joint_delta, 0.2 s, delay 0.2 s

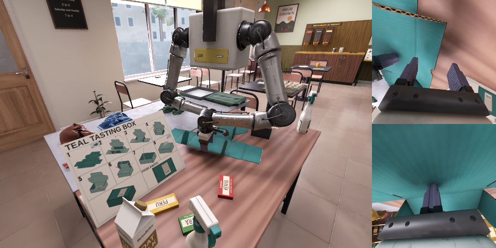R joints 13 16 -108 98 -22 -83 99, 119 14 22, 49 10 -86, -19 98 0, 0. L joints 18 31 -70 110 37 -89 -10, 255 100 94, -17 -3 -99, 97 19 -17, 65. Torso joints 644. Base. Camera 940 521 613, -69 -57 -44, -63 78 -3

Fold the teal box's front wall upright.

R499498500489498508505501 L491504496532492484520500 B500500500
